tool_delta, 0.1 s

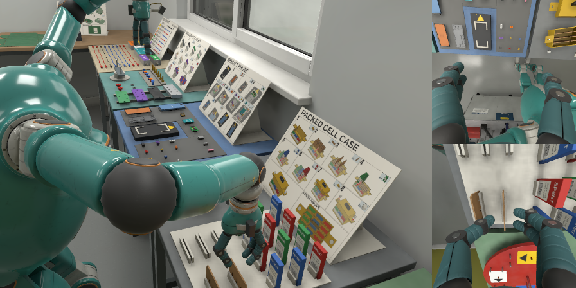R 80 605 601, 1 100 -1, 92 0 38, 31, tips 0 -24 146, 12 24 147, -12 23 146. L -239 291 1265, 0 100 0, 38 -1 -92, 126, tips 0 75 145, 12 -74 147, -12 -74 147. Base. Camera 696, 2 46 89, 100 -5 0

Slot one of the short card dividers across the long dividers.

R494501502500500501499t500500500i500500500m500500500 L500500500
